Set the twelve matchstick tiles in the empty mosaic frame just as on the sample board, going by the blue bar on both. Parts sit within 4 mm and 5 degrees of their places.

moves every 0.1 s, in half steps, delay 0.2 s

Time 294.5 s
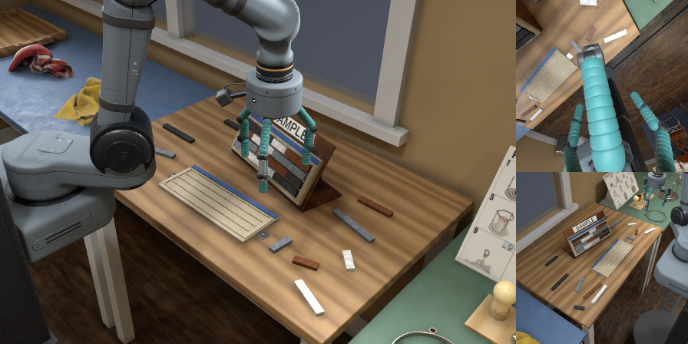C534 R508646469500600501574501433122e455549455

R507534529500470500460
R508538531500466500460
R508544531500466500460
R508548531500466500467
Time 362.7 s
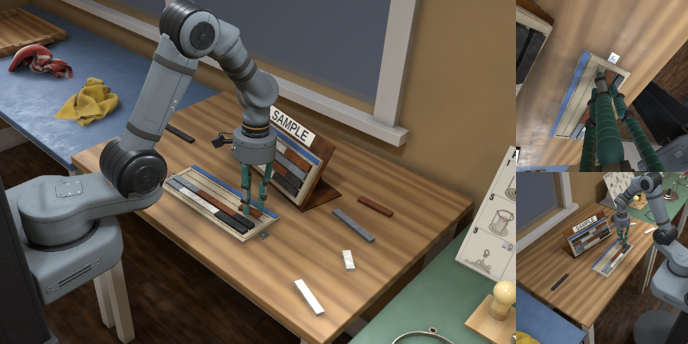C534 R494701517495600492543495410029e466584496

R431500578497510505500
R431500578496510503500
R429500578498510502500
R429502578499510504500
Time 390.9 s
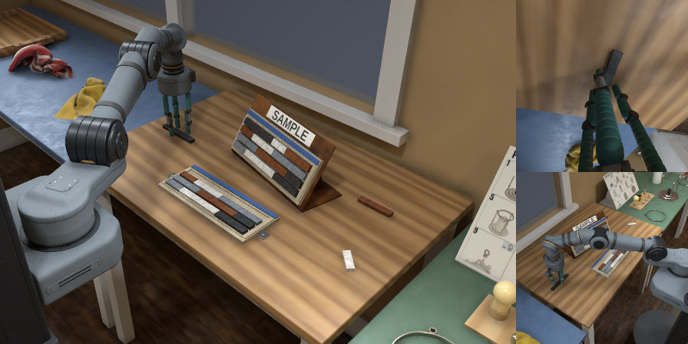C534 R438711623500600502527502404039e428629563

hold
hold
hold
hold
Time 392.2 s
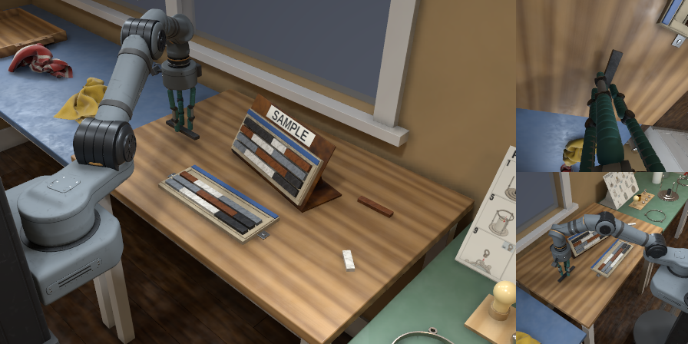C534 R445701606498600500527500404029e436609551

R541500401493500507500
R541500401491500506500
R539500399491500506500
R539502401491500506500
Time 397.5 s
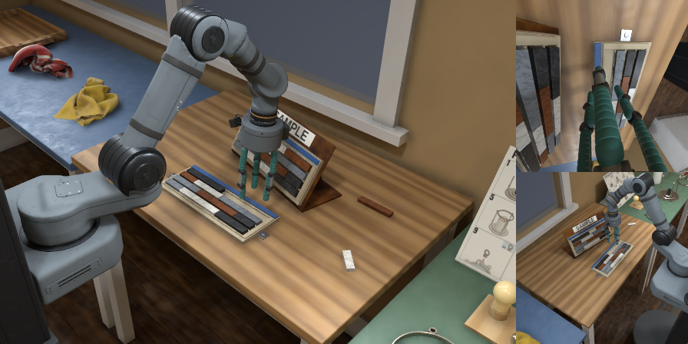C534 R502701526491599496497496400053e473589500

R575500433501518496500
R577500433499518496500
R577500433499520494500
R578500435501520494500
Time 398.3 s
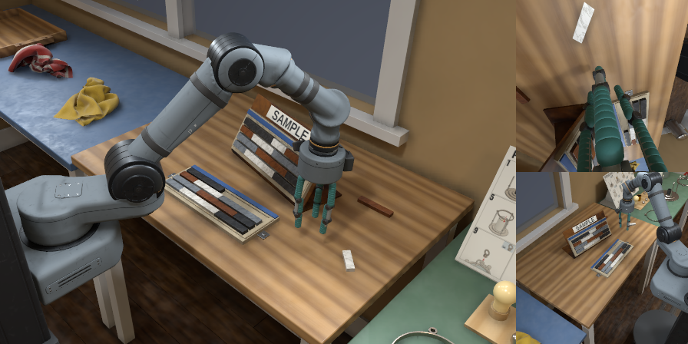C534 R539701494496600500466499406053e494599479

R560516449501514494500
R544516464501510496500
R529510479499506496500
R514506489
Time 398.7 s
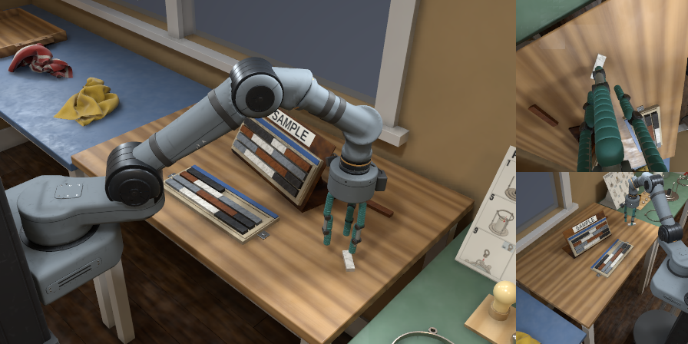C534 R553704482498600501455500411053e501607472

R504502497500502498500
hold
hold
hold
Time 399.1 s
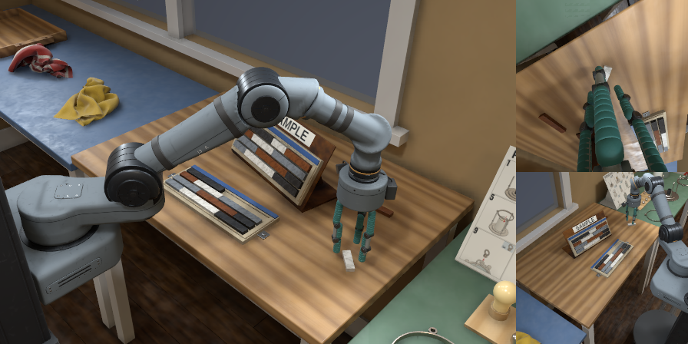C534 R556705480499600500453500412053e502608471

hold
hold
R502510500
R502522498
R502526498
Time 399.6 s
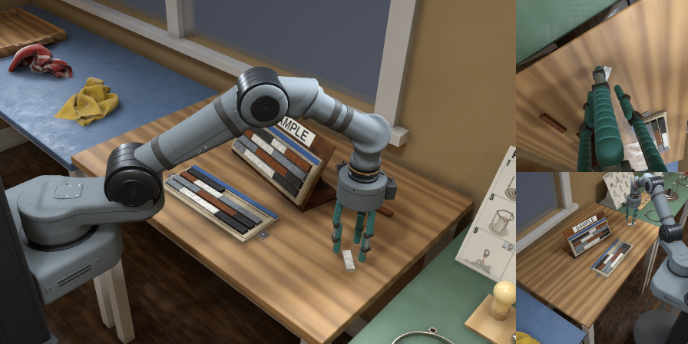C534 R556705480500600500452500412053e502608471

R502522500
R500516500
R500510500
R500504500
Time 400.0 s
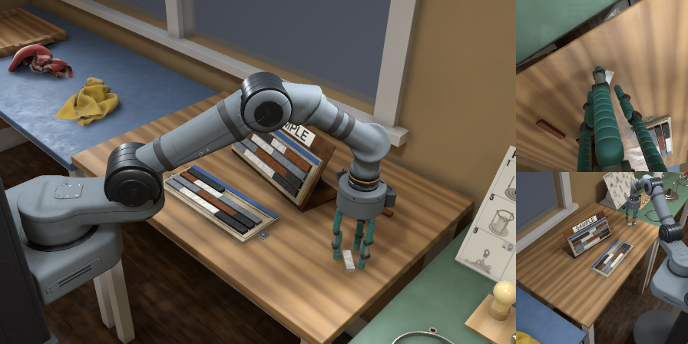C534 R556710480499600500452500412053e504610471

hold
hold
R500500500500500500466
hold
hold
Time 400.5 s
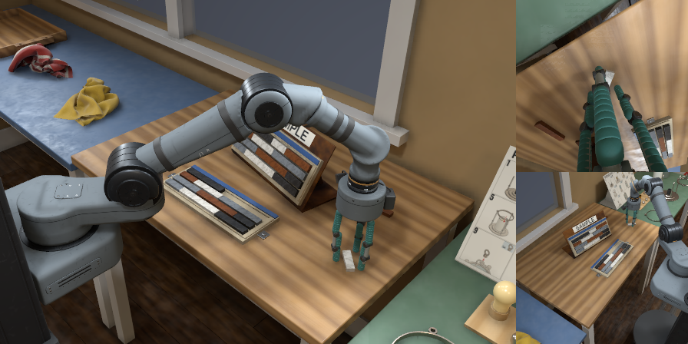C534 R556711480500600500452500412053e504611472

hold
hold
hold
hold
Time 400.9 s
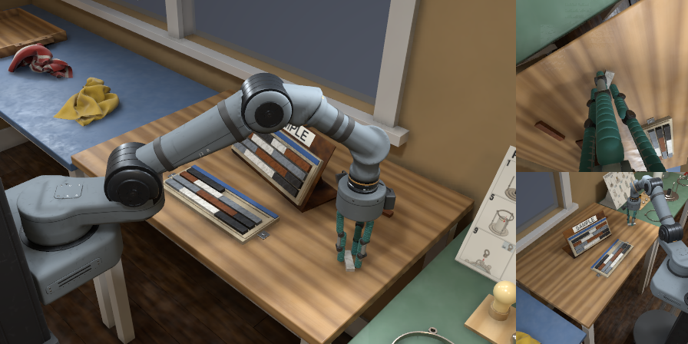C534 R556711480500600500452500412030e504611472

hold
hold
hold
R500484500
R498468502
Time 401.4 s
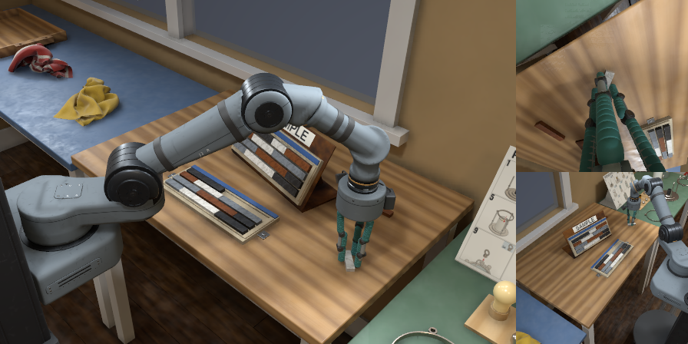C534 R556711480500600500452500412029e504611472

R486458511500496500500
R472456523498490502500
R456470536499486504500
R441488547499482506500
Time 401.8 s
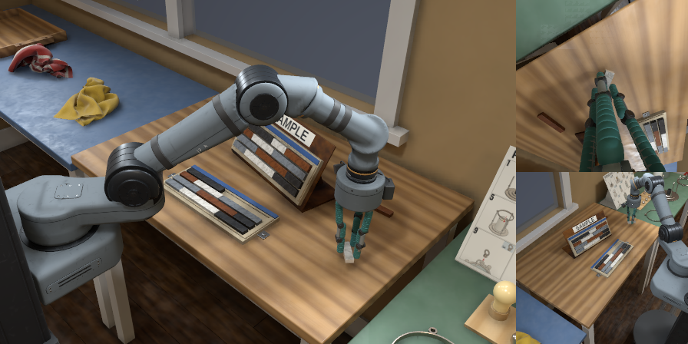C534 R553703482500600500456500410029e500605473

R431498555499478506500
R426498560499476506500
R422498565499476506500
R424500563497478509500e468480534
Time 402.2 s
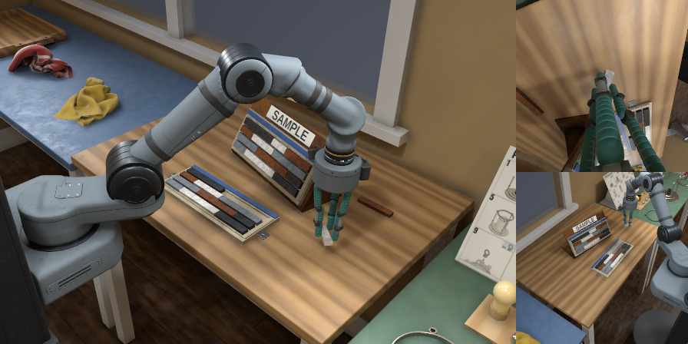C534 R538701494496600499471498404029e492597480

R424500563497478509500
R424500561499476506500
R424500563499476506500
R424500563497476507500
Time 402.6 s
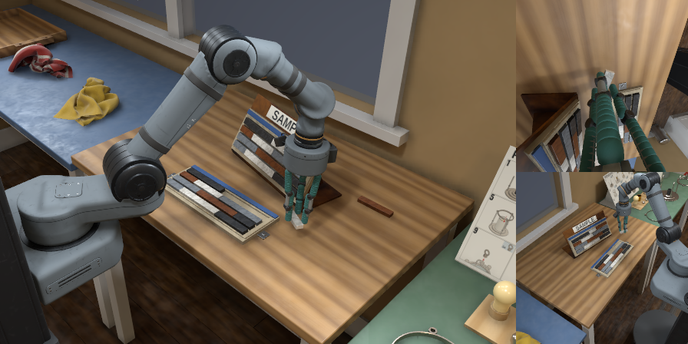C534 R523701506493600497486496401029e486594486

R424500563497476507500
R424500561497476507500
R424500561497476507500
R426504562497478505500
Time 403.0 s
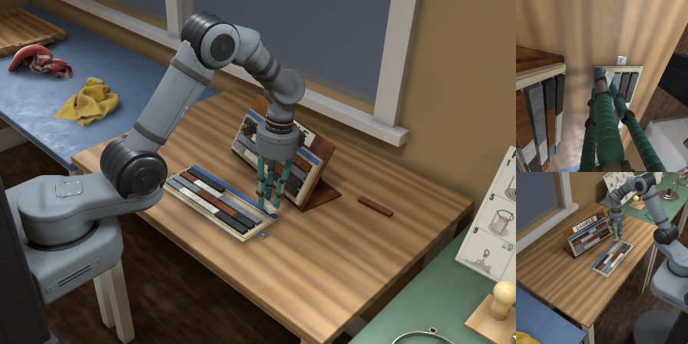C534 R506701520490599493505494400029e478591496

R433512555497480505500
R441516547499482504500
R457514534499486504500
R473510521498492502500
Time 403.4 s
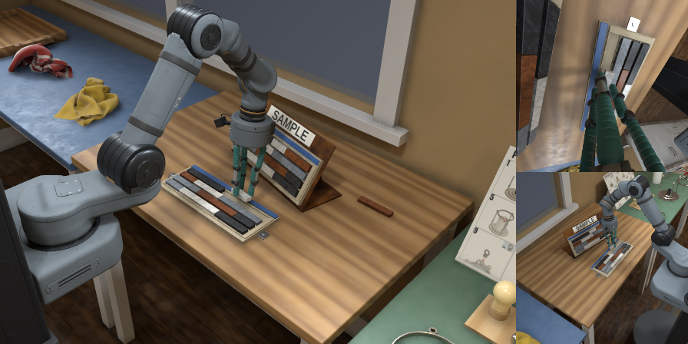C534 R489703534488599488523491403029e469591510

R488506510
hold
hold
hold
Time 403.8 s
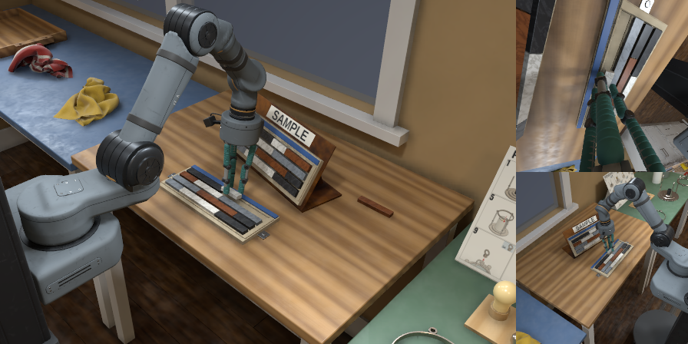C534 R485705537488598487527491404029e467592513

hold
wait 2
R499504504502498500500
R497510507
R497510505
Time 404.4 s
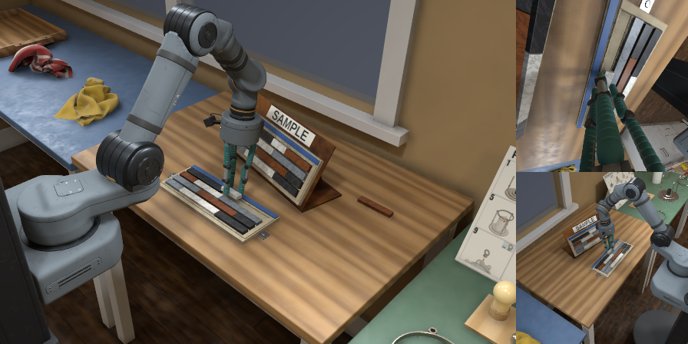C534 R485705537488598487527491404029e467592513

R498508502
R500508502
hold
hold
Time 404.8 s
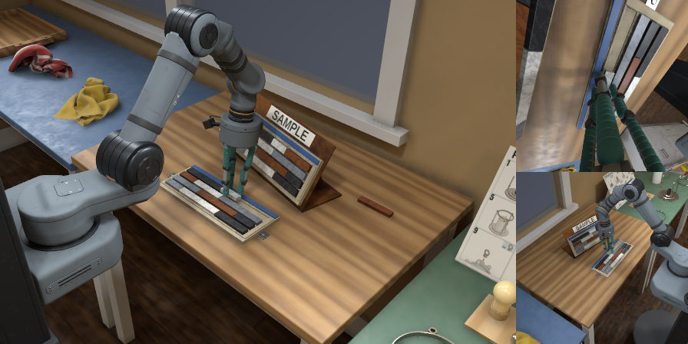C534 R485707538488598488528491404029e467593514

hold
R500500500500500500511
hold
hold
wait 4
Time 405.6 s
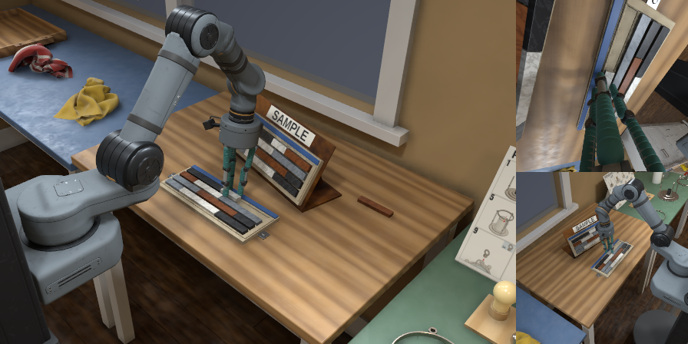C534 R485708538488598488528491404029e468593514

hold
hold
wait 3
R500486500
R502470500
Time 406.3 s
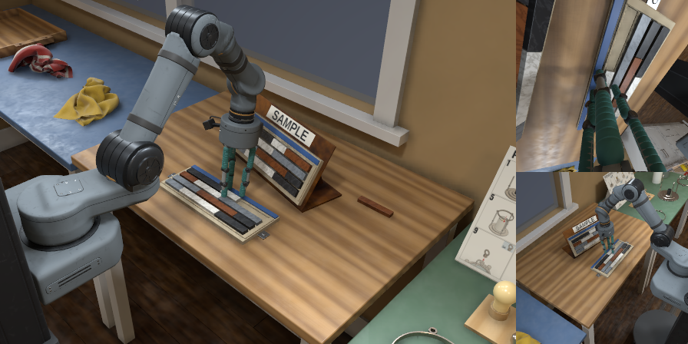C534 R485708538488598488528491404040e468593514

R514470487502496498500
R526476473501494494500
R543488458499488494500
R558496449501484492460
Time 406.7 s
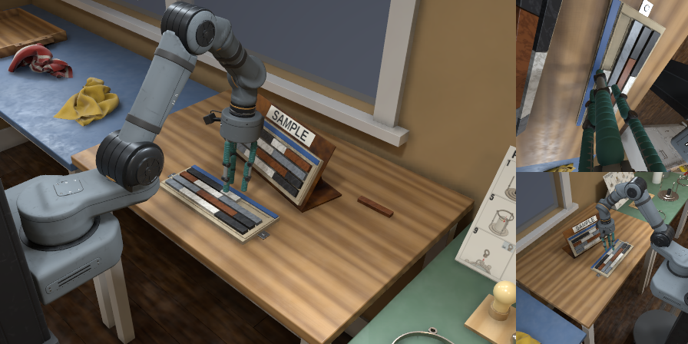C534 R487702535490599488530491405040e466589510

R571500442502482489500
R580500439502480487500
R587500444502480487500
R591500451502480487500
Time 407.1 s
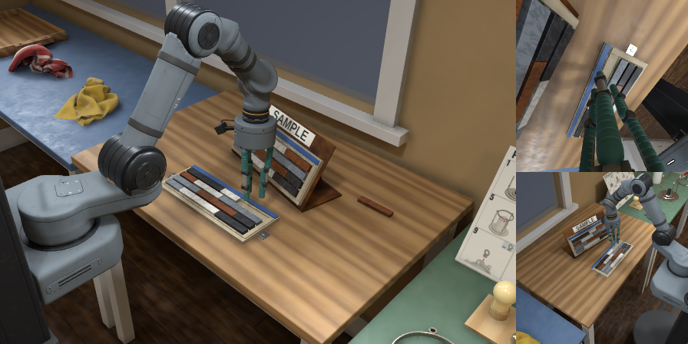C534 R500701524498599488540490409029e469588503

R597500462502480487500
R601500472504478487500
R600500482504478487500
R604500493504480487500
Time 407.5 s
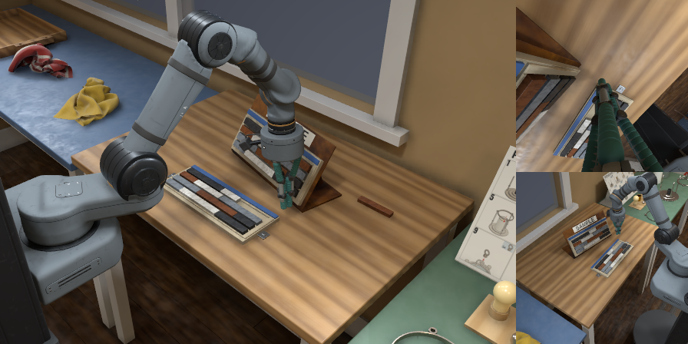C534 R524701514510599492555488417002e479591494

R605500507506480487500
R603500518506478487500
R601500528508478486500
R599500539508480486500
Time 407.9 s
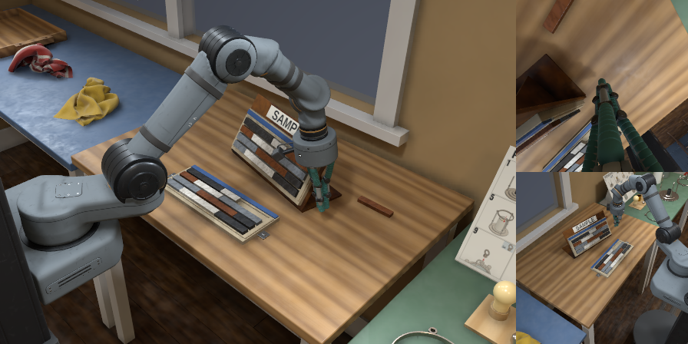C534 R547701514519598497567485427002e488598492

R598504547508480486500
R591510553510480488500
R581514554510482488500
R568516551508484488500
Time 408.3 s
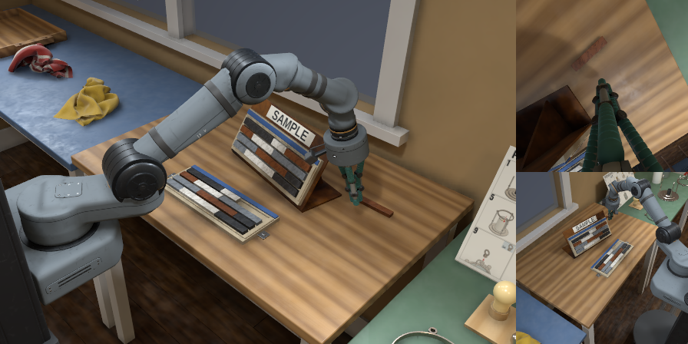C534 R568702524526596506576483437002e498612494

R548516542506488491500
R530512529505492495500
R515504516
R505500507
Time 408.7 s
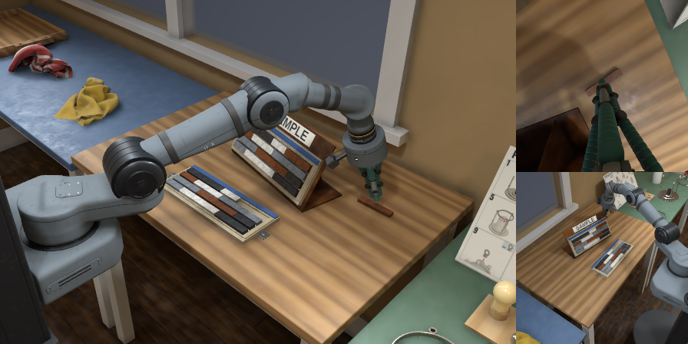C534 R579705532531594513581482444002e504626497

hold
R498500502
hold
hold
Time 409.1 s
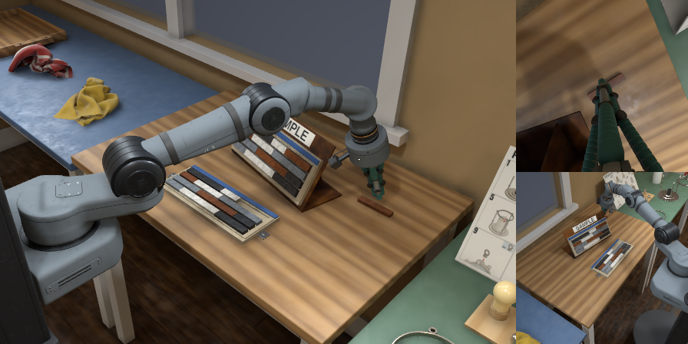C534 R580705533531594514581482444002e504628498

hold
R498512498500502500500
R497524496498504500500
R497526496
R498520498500502500500
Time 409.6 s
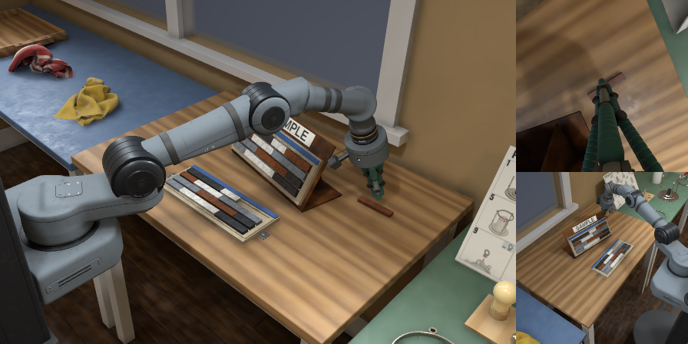C534 R579706533531594514580482443002e504628498

R500510500
R500508500
hold
hold
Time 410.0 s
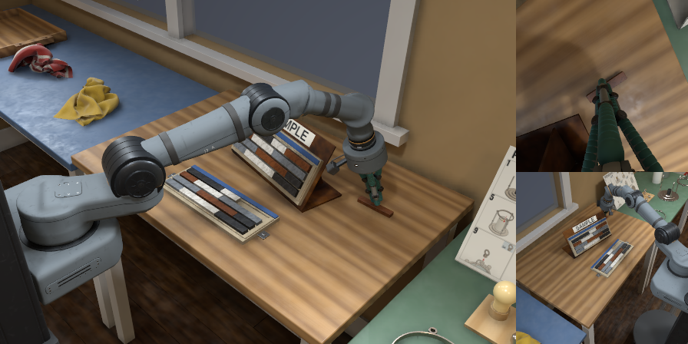C534 R579710532531594513579481442002e504629498

R493508495
R488508490
R476510478
R464510468
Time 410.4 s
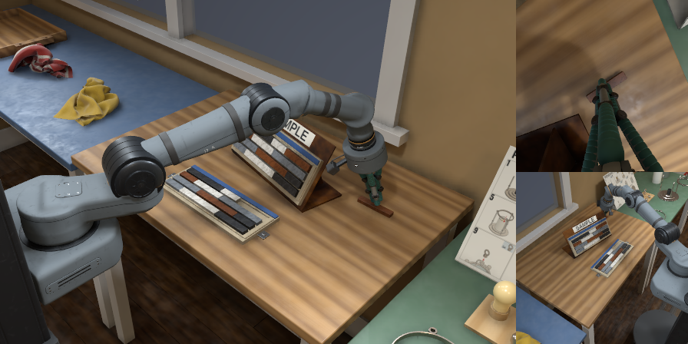C534 R579710532532594513579481442002e504627498

R464508468
R478508482
hold
hold
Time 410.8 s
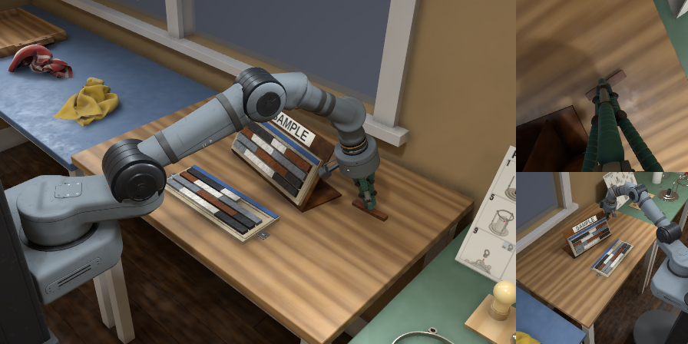C534 R573710526532594513579481442002e501616493

R500502500500500500500
hold
hold
hold
